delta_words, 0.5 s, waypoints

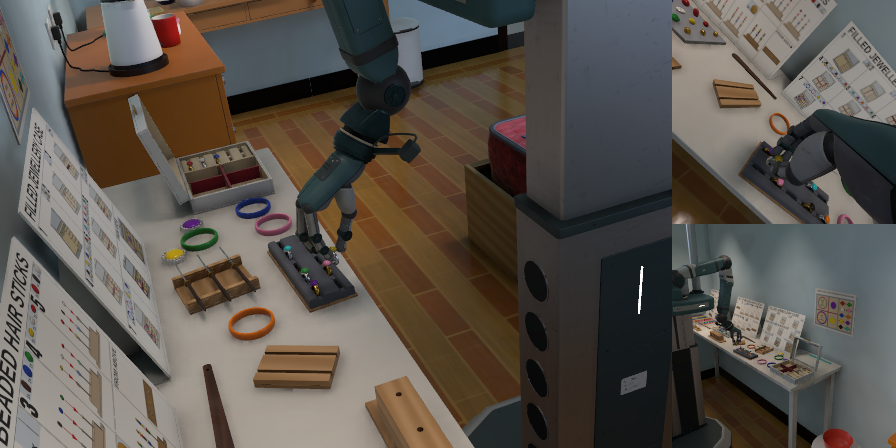R -78 533 925, 0 100 0, -93 0 -38, 7, tips 15 36 124, 23 58 126, 6 58 125. Base. Camera 615, -7 47 88, 99 14 0

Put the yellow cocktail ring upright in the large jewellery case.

R left 69 up 5 away 14 cw 4 close 3t500502499i500499499m500499500 B500500500
